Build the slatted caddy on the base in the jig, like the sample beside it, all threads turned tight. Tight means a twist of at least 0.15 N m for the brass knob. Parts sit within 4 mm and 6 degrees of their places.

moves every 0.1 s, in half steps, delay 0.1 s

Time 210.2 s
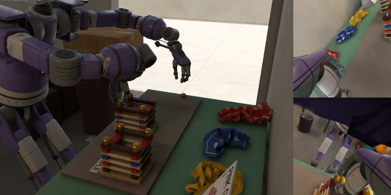C523 R473620525500600500415500553023t516529624i524567626m506567625r490543556e437571474 L540625604499600501440499580035t515478624i524428625m506429625r490460566e466563663

R502454473500538500500t500496501i500503500m500502500r500499505 L511500521500442500500
R503474464500550500500m500502500 L510500518500444500500
R503492460500556500500t499498501r500499505e454494449 L512500519500444500500
R501500459500560500500t499499500r500499505e447496448 L512500519500442500500
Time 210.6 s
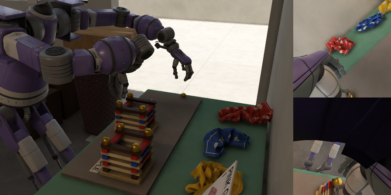C523 R474612520500600500431500573030t516524624i524570625m506570625r490542560e432567467 L542625608500600500413500549035t515478624i524428625m506428625r490460566e464562665

R502500457500560500500r500499505e444498450 L512502519500442500500e509496493
R504500458500560500500t500499500e443500455 L512512519501444498500e512498488
R504500458500560500500e443500459 L512528519501448498500
R503500460500560500500e441498462 L511556513500458500500
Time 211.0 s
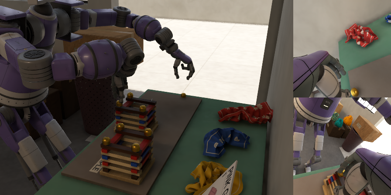C523 R474611511500600500470500595032t515523624i524570626m506571625r490541565e421567456 L545627613500600500400500509035t515478624i524428625m506428625r490460566e465561664

R503502460501560498500e437498465 L507580511500470500500
R503502460501556498500e441494470 L501574505500484500500
R502500462500554500500 L499554502
R501498470500544500500 L500528500
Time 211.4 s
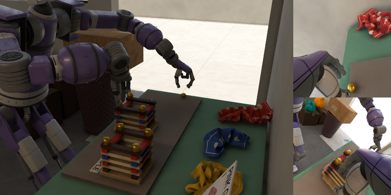C523 R475612502500600500514500599032t515523625i524570626m506571625r490541566e408566449 L546640615500600500401500486035t515478624i524428625m506428625r490460566e469566659

R501500479500530500500
R501500491500514500500
hold
R500500500
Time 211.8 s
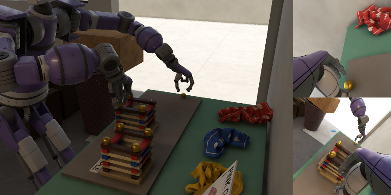C523 R475612498500600500537500593032t515523625i524570626m506571625r490541566e402565446 L546644615500600500401500486035t515478624i524428625m506428625r490460566e470567658

hold
L500502500
L500512500
L500522500
L499526502
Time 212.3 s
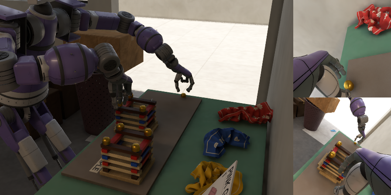C523 R475611498500600500537500593032t515523625i524570626m506571625r490541566e402565446 L547645615500600500401500486035t515478624i524428625m506428625r490460566e470568658

L500522500
L500520500
L500516500500498500500
hold
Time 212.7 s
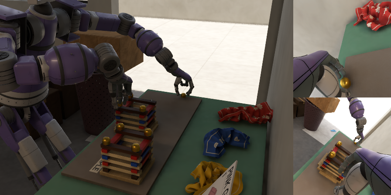C523 R475612498500600500537500593032t515523625i524570626m506571625r490541566e402565446 L546650615500600500401500486035t515478624i524428625m506428625r490460566e470570657

hold
hold
L500500500
R500500500500498500500 Lt500497500i500502500m500503500
R500500504500490500500 Lt500492500i500507500m500509500
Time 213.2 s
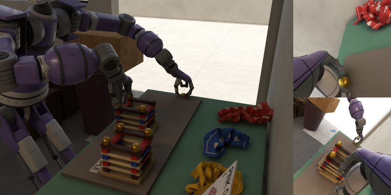C523 R475612498500600500536500593032t515523625i524570626m506571625r490541566e402565446 L546651615500600500401500485035t515478624i524428625m506428625r490460566e471570656

R499500513500480500500 L500502500t500489500i500511500m500510500
R498500527500464500500 Lt500496499i500501500m500502499
R497500536500450500500 Lt501491498i499503499m500503498r500500498
R499500541500442500500 Lt502484495i499505498m500506497r500500497
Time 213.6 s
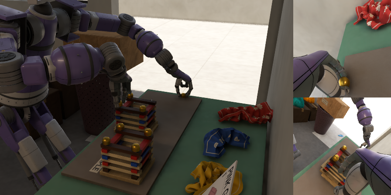C523 R475612501500600500517500599032t515523625i524570626m506571625r490541566e406566448 L547651615500600500401500485022t515471624i524434625m506435625r490460566e471570656

R499500541500440500500e558502532 L500498500t502483495i499508498m500508497
R497500540500442500500e558496535 L498480499t501484495i499510498m500509497r500500497
R497500540500440500500e560498540 L498458496500502500500r500500497
R497500540499440502500e559500545 L491428480500506500500i499510497m500509497
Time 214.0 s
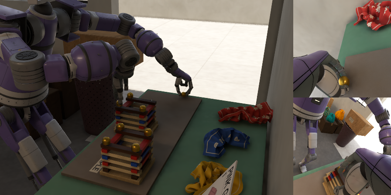C523 R474612511500600500467500594032t515523625i524570626m506571625r490541566e421567457 L546647615500600500401500485018t515469624i524435625m506436625r490459561e470568658

R498500543499442502500e558498546 L480404460500510500500t501484495r500500497
R498500543500442500500 L468398441500516500500
R497500540500442500500 L458410426500520500500
R497502536500446500500 L452426413500524500500i498508498r500499498
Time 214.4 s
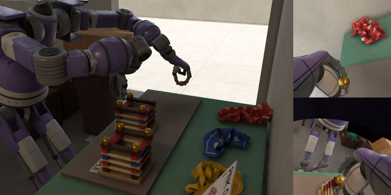C523 R474612519500600500434500575032t515523625i524570626m506571625r490541566e430567464 L541629605500600500400500494018t515469624i524435625m507437625r490459559e469564660

R498508531500452500500 L446446400499526502500e518480481
R498524520498470499500 L443472396499528502500
R498536511498486499500 L438488389500530500500r500499499
R501526503500496500500 L437498390500528500500
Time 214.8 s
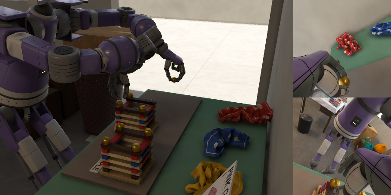C523 R473615525500600500415500553032t515523625i524570626m506571625r490541566e437568473 L530620584501600500401501514018t515469624i524435625m507436625r490458557e472560657

L437500388499530502500
L441500392499530502500e534502439
L439500391500530500500e534498434
L441498392500528500500
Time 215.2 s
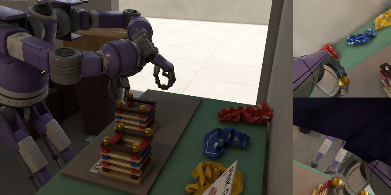C523 R473617525500600500415500552032t515523625i524570626m506571625r490541566e438570474 L516620561500600500406500535018t515469624i524435625m507436625r490458556e479562646

R498502499 L444500399500526500500
L457500423500520500500
R500500500 L471500450499514502500
L485500475
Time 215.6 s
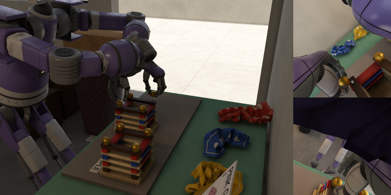C523 R473617525500600500415500552032t515523625i524570626m506571625r490541566e437570474 L505620541500600500414500551018t515469624i524435625m507436625r490458556e485563629

hold
hold
hold
R500502500
R500508500 L502502501
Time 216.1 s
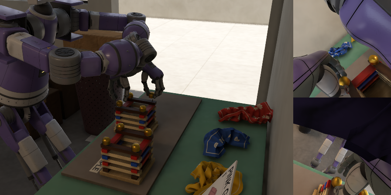C523 R473617525500600500415500552032t515523625i524570626m506571625r490541566e437570474 L505620540500600500414500552018t515469624i524435625m507436625r490458556e486564629

R500512500 L503504502
R500512500 L502506504
R500510500 L499506502
R500512500 L500508500
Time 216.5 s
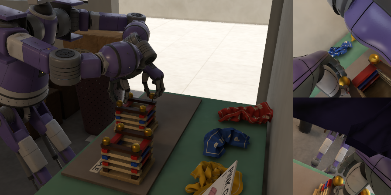C523 R473620525500600500415500552032t515523625i524570626m506571625r490541566e437571474 L505621540500600500414500552018t515469624i524435625m507436625r490458556e485564629

R500512500 L501508498e501498498
R500512500 L500508500e501496498
R500510500 L500506500
hold
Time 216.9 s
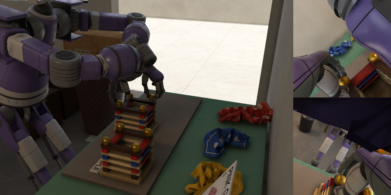C523 R473622525500600500415500552032t515523625i524570626m506571625r490541566e437572474 L505622540500600500414500552018t515469624i524435625m507436625r490458556e486564629

hold
Lt501484495m499508497r500499499
Lt500492498i500504499m500504499
R500498500 Lt500501500i500499500m501500500r500501500
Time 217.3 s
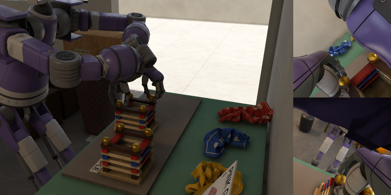C523 R473623525500600500415500552032t515523625i524570626m506571625r490541566e437572474 L505623540500600500414500552018t515469624i524435625m506436625r490457556e486564629

L501498498m500499500r500501501
Lt500501500i500498500m500498500
Lt500501500i500498500m500498500
L498500499498502499500
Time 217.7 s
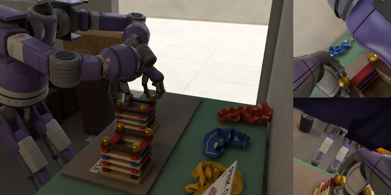C523 R473622525500600500415500552032t515523625i524570626m506571625r490541566e437572474 L505622540500600500414500552023t515472624i524433625m507435625r490458557e486564628

Li499500500
Li500501500
Li500501500
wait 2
R500502500t500506500i500494500m500495501 L502502501t500496500i500505500m499505500r500502509
R499506502t500512500i500489500m500490501e500498500 L502504501503500499500
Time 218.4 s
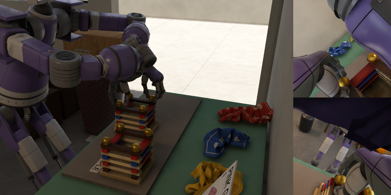C523 R473622525500600500415500552032t515523625i524570626m506571625r490541566e437572474 L505622540500600499415501553024t515472624i524433625m507433625r490458557e486564629

Rt500506500i500494500m500494500e501494498 L500504500t500501500i500505500m500505500
Rt500506498i499497499m500498498r500500499 L500502500500500500500t500495499i499502499m500502499
Rt501515494i498494497m500495496r500500497 Lt501484496i499507498m500506497r500500498
R501500498500506500500t502524491i498489496m500490495 L497502501500506500500t502475491i498511496m499510495r500500497
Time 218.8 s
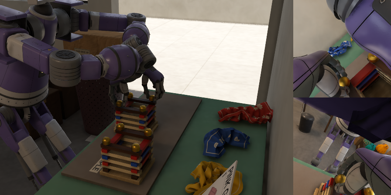C523 R473623525500600500415500552020t515529625i524564626m506566626r490541566e437572474 L505623540501600500415501552021t515472624i524436626m506437626r490460565e486565628

R499500497500544500500t502519493i498490496m500491496r500500497 L499502502500544500500t503474490i498512496m499511495
R498498499500582500500t501513495i499492497m500493497r500500497 L500502500502582501500t503474490i498514495m500512495r500500497e489478542
R498498499500586500500t502516495i498491497m500492497 L500502500502586501500i498515495m500512495r500500497e494458526
R500498500501578498500t503519493i498490497m500491496r500500497 L500500500499578502500t502476491e499446509
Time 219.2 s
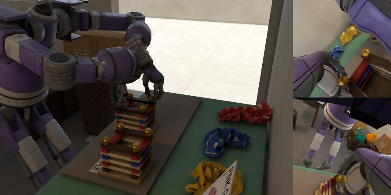C523 R473623525500600499434500575018t515532623i524564625m506566625r490541562e432573468 L505623540500600501435500576017t516468624i524435625m506437625r490460562e484563633

R500498500501572498500t503521492i498489496m500489496r500501497 L500500500499572502500r500499497
R500498500501570498500 L502500501500568500500
R500498500501570498500r500501497e453494462 L502500501500570500500
R500498500502572501500r500501498 L500500500500572500500r500499498
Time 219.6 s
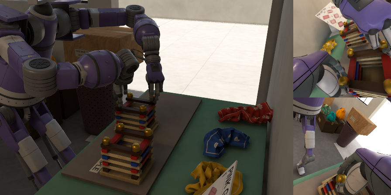C523 R473623525500600499483501599017t515532623i524564625m506566624r490541558e421574458 L505623540500600500483500599017t515468624i524436625m506437625r490459559e485556633

R500498500500576500500 L500500500500576500500e509528461
R500498500500584500500 L500500500500586500500
R500498500501592498500 L500500500500594500500t502475490r500499499
R500500500500590500500e475512487 L500500500500592500500e512514417
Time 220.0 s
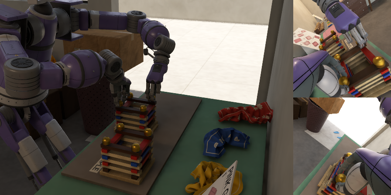C523 R472623525500600499540501591017t515532623i524564624m506566625r490542556e412571452 L506623540500600500540500592017t515469624i524436625m506437625r490458557e486563625

R500498500500592500500 L500500500500592500500
R500498500500598500500 L500500500500598500500
R502498501501604498500 L500500500501602498500e494496385
R502498501501610498500 L500500500501608498500
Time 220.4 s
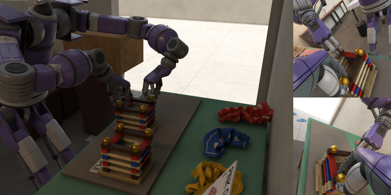C523 R472623525499600499589501546017t515532623i524564624m506566625r490542556e409575451 L506623540499600499589501545017t515468624i524436625m506437625r490457556e488566606

R502498501501610498500 L500500500501608498500
R502498501498612499500e580538576 L500500500501612498500
R502498501497610501500e586510579 L500500500501610498500
R503496499497578501500e564488557 L502498501501578498500
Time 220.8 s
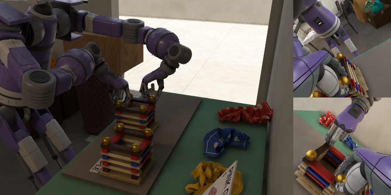C523 R472623526500600501595500467017t515532623i524564624m506565625r490542556e422584463 L505623539499600499594500467017t515468624i524436625m506437625r490457556e484564583

R501496498498534499500 L502498501501534498500
hold
hold
R499498497499500502500t502514495i499493498m499493497e504488498 Lt502483494i498509497m500508497
